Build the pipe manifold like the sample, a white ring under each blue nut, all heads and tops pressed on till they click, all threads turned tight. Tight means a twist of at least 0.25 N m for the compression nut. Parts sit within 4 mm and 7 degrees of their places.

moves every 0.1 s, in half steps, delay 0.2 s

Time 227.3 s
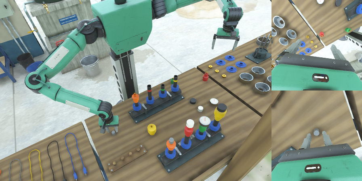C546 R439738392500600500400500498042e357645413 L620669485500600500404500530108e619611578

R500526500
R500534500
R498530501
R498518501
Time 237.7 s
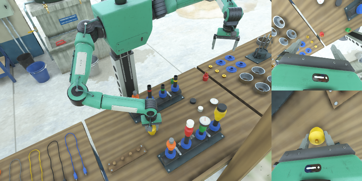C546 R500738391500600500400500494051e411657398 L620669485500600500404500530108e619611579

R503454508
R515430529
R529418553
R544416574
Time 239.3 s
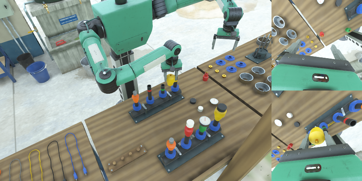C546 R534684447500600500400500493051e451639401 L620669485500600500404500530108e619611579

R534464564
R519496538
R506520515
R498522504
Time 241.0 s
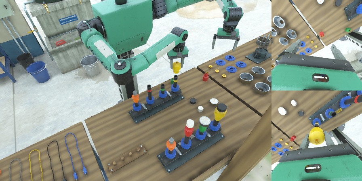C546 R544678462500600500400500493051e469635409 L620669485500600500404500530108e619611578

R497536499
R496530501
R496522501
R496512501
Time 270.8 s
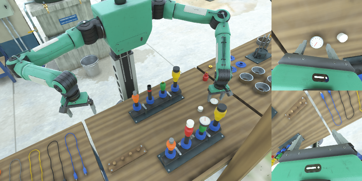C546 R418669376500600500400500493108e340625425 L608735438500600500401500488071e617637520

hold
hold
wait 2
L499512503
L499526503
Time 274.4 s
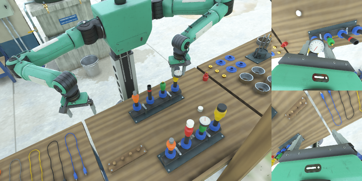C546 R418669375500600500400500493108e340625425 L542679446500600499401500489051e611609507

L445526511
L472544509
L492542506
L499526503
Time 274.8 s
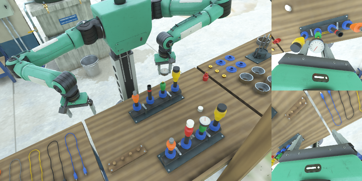C546 R418669375500600500400500493108e340625425 L524678448500600500400500490051e604607495

L501508502
hold
hold
L502512503
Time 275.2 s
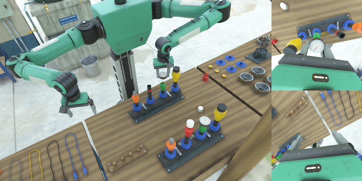C546 R418669375500600500400500493108e340625425 L523684448500600500400500490051e603611493

L502528503500502500500
L501532504
L501528504e495512493
L501524504
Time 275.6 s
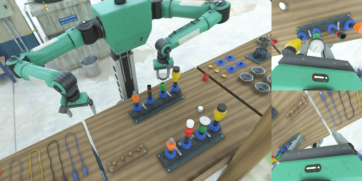C546 R418669375500600500400500493108e340625425 L523686448500600500400500490051e603613492

L501520504
L499510503
hold
hold
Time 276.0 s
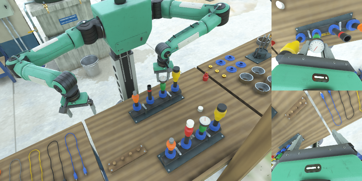C546 R418669375500600500400500493108e340624425 L523693449500600500400500491051e602615492

hold
hold
hold
L502498503
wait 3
L501506504
L501516504
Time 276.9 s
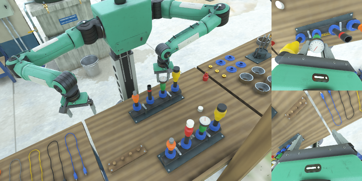C546 R418669375500600500400500493108e340624425 L523693449500600500400500491051e603616492

L501522504
L502528503
L502528503
hold
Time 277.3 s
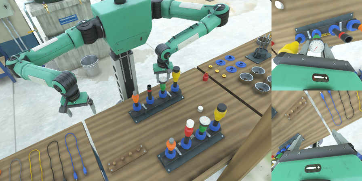C546 R418669376500600500400500493108e340624425 L523694449500600499400500491051e603616492

hold
hold
L501512504500500500500
L501500504
L501498504
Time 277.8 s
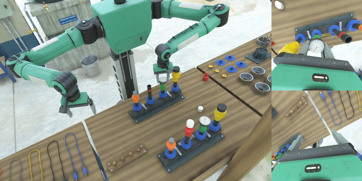C546 R418669376500600500400500493108e340624425 L523694448500600500400500491051e602617491

L501498504500500500517
hold
hold
hold
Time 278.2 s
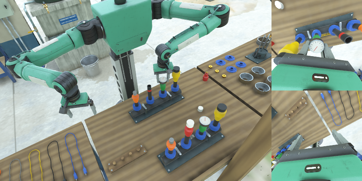C546 R418669375500600500400500493108e340625425 L523694448500600500400500491052e602617491

hold
hold
hold
L501478504
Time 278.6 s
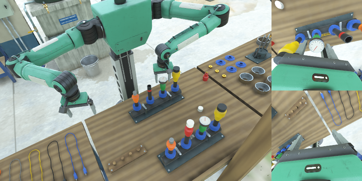C546 R418669375500600500400500493108e340624425 L523694449500600500400500491068e602616491

L503454505
L513428508e508454519
L529414517
L554422533
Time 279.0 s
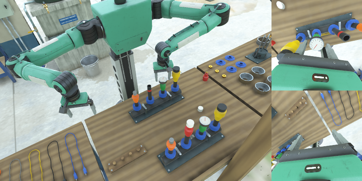C546 R418669375500600500400500493108e340624425 L523690449500600500400500491068e603614492

L581444551500500500497
L601470562
L610492565e553504626
L610506565
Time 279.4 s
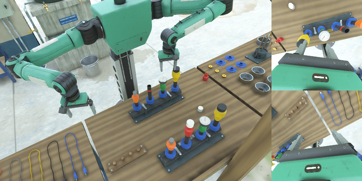C546 R418669375500600500400501493108e340624425 L534674455500600499400500491065e611606506

L607512564
L609516566
L610518565501500497496
L607524564e506524632
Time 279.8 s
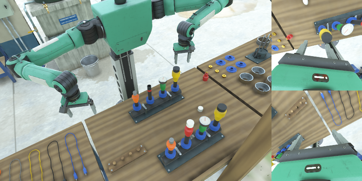C546 R418669375500600500400500493108e340625425 L557674468499600499400499491065e621609535

L606530563
L604538559
L600548557
L591564554
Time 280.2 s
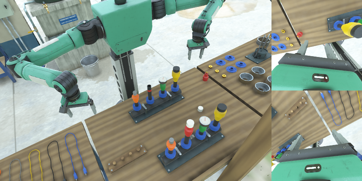C546 R418669376500600500400500493108e340625425 L580680482500600499400500491061e623615564

L583578550
L570592542
L557602534e494512516
L538608523e503508493
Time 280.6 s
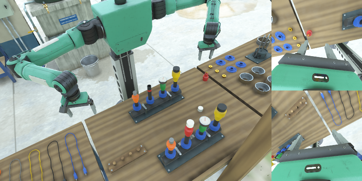C546 R418669376500600500400500493108e340625425 L600693493500600500400500491061e619622583

L522604514e507510478
L510584508e509510474
L503556505
L498526501
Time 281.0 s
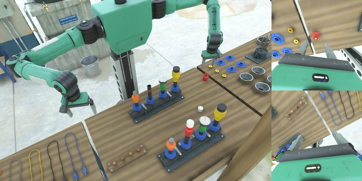C546 R418669376500600500400500493108e340625425 L609716499500600500400500491061e619624584

L497508502
hold
hold
hold
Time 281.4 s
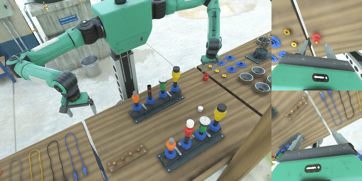C546 R418669376500600500400500493108e340625425 L610724499500600500400500491061e619625581

hold
L500498500
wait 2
L498498501
hold
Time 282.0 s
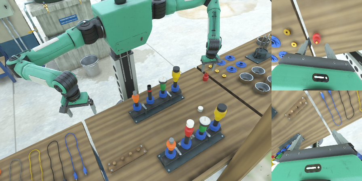C546 R418669376500600500400500493108e340625425 L610724499501600500400501491061e619625581

hold
L499514503
L499530503
L499542503
L498546501
L499548503498500501500
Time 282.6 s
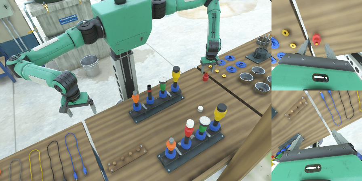C546 R418669376500600500400500493108e340625425 L610728499501600500400501491061e620626579

L498546501
L499542503
L498534501
L498518501
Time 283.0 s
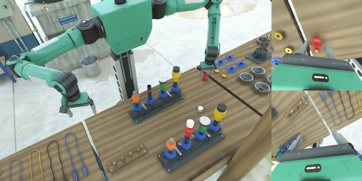C546 R418669376500600500400500493108e340625425 L610738499500600500400500491061e621629575

hold
L499498503
L499498503500500500469
hold
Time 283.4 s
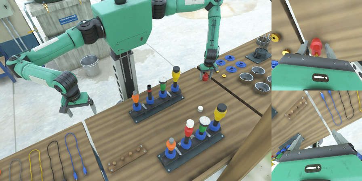C546 R418669375500600500400500493108e340625425 L610742499500600500400500491061e621630572

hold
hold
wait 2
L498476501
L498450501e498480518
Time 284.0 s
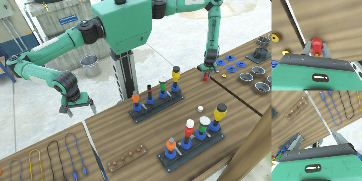C546 R418669376500600500400500493108e340625425 L610742499500600500400500491039e621630572

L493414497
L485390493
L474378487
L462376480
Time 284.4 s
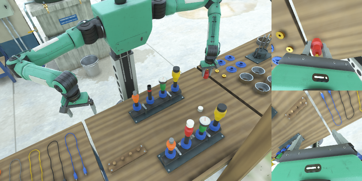C546 R418669376500600500400500493108e340625425 L609732498500600499400500491039e620627577

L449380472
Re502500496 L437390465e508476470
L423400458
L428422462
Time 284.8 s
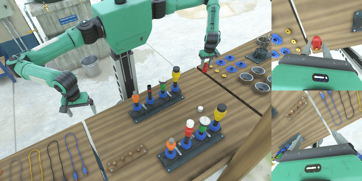C546 R418669376500600500400500493108e340625425 L602706494500600499400500491034e619623582

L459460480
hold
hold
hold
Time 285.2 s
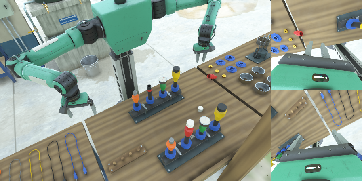C546 R418669375500600500400500493108e340624425 L589691487500600500400500491030e621619573

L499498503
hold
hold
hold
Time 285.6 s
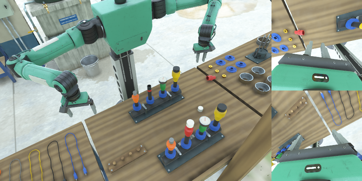C546 R418669376500600500400500493108e340624425 L589691487500600499400500491030e621619573

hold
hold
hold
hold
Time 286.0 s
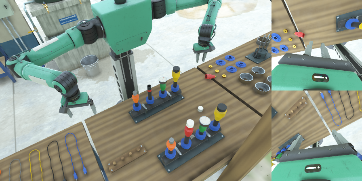C546 R418669375500600500400500493108e340624425 L589691487500600499400500491030e621619573

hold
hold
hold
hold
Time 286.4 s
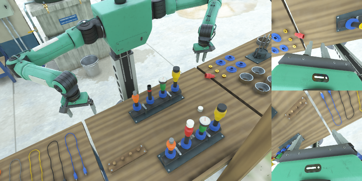C546 R418669375500600500400500493108e340624425 L589691487500600499400500491030e621619573

L509510506497508499500
L520522511493518500506
L531534517487534499500
L542544522481548501508
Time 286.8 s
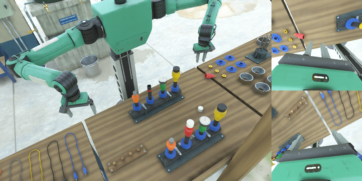C546 R418669375500600500400500493108e340624425 L590691487500600499400500493030e621619574

L546550524476560504500
L546552524474570508506
L543550524474574511500
L540548523476574514507
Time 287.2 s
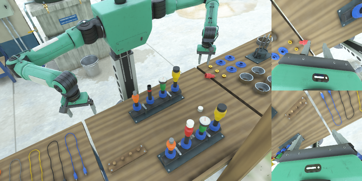C546 R418669376500600500400500493108e340624425 L598701491496599487403499526043e618623586

L539548524478574518500
L537548526479574519500
L536550528483574521500
L539554532487574523500
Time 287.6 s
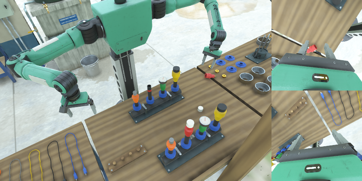C546 R418669376500600500400500493108e340624425 L607711496475594478431499572056e615624594

L532558529490568524500e527512426
L524560525493558522500e526516414
L514552517497542514500
L505540511499526506500
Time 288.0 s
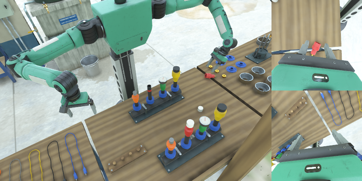C546 R418669376500600500400500493108e340624425 L614723502449585488476499597056e619626583

L499522506498512501500
hold
L499498503500500500500
hold
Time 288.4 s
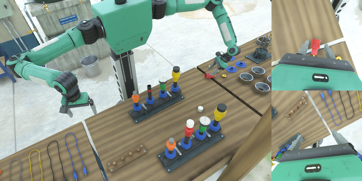C546 R419669375500600500400500493108e340625425 L617732504442581499497500600056e621630573

L498500501
L494508499
L492520498
L494528499
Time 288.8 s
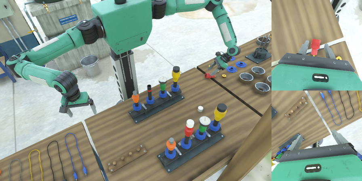C546 R418669376500600500400500493108e340625425 L617732504442581499498500600056e621630572

L497532499
L498532501
L498528501
L498518501
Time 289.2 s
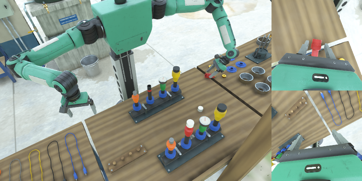C546 R418669376500600500400500493108e340625425 L616738504442581499498500600056e622632569

hold
hold
L498498501500500500476
hold
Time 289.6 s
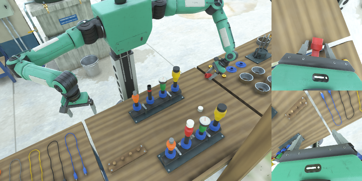C546 R418669376500600500400500493108e340625425 L616742504442581499498500600056e622634567

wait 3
L499498503500500500493
L499498503500500500504
hold
L498498501
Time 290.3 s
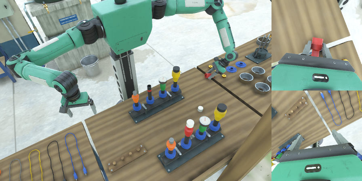C546 R418669376500600500400500493108e340625425 L616742504442581499498500600039e622634567

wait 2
L498484501499502496500
L499472498500502493500
L501472494500500486500
L498482489500500478500e499478513
L498488482499500467500e500476510
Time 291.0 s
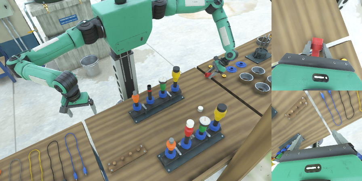C546 R419669375500600500400500493108e340625425 L616741504443582499499500600039e622633569

L497492478500500458500e501480502
L497496475500500451500e502486499
L499496474501500448500e501500494
L500496476501500446500
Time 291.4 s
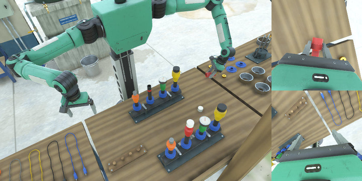C546 R418669376500600500400500493108e340624425 L616737500464593500498500600039e621628572

L501496477500500444500
L501496477499500445500
L503496476499500445500
L503496476501500446500
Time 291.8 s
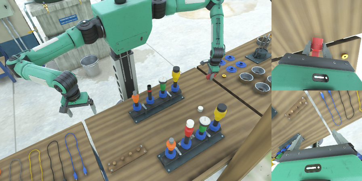C546 R418669376500600500400500493108e340624425 L616737495502600501498499600039e622628569

L503494476501500446500
L501492477500500444500
L501490477500500444500e494544421
L500490476499500445500
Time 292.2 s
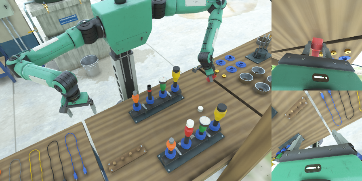C546 R418669376500600500400500493108e340624425 L616736490536593501498499600039e623631558

L497492475500500447500
L497492475501500448500
L496494476500500454500
L494500480500500461500
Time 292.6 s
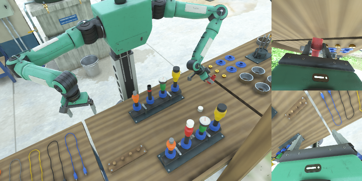C546 R418669376500600500400500493108e340624425 L617734484574568501498500600039e621640541

L495504486500500471500
L498512494499500481500
L500518500499500488500
L499514503
